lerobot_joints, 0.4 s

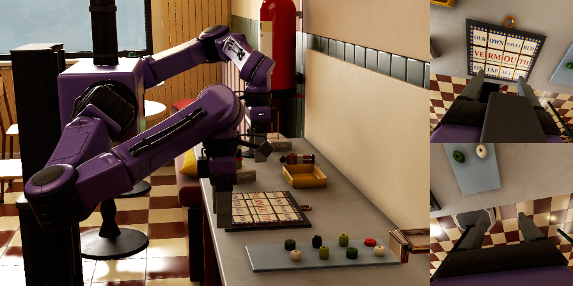R joints 139 115 54 141 29 144 -27, 300 -381 882, 0 0 -100, 3 -100 0, 72. L joints 112 15 79 101 -41 -97 113, 414 -32 913, 0 0 -100, 3 -100 0, 72. Torso joints 646. Base. Camera 230 -1532 1296, 5 97 -23, 100 -6 -2
{"right_j1.pos": 139.1, "right_j2.pos": 114.9, "right_j3.pos": 54.0, "right_j4.pos": 140.9, "right_j5.pos": 28.8, "right_j6.pos": 143.8, "right_j7.pos": -27.0, "right_grip.pos": 77, "left_j1.pos": 111.8, "left_j2.pos": 15.0, "left_j3.pos": 78.6, "left_j4.pos": 100.6, "left_j5.pos": -40.5, "left_j6.pos": -97.4, "left_j7.pos": 113.4, "left_grip.pos": 77, "t1.pos": 646.0, "forward.pos": 0.0, "left.pos": 0.0, "turn_left.pos": 0.0}

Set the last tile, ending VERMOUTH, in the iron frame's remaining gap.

{"done": true}
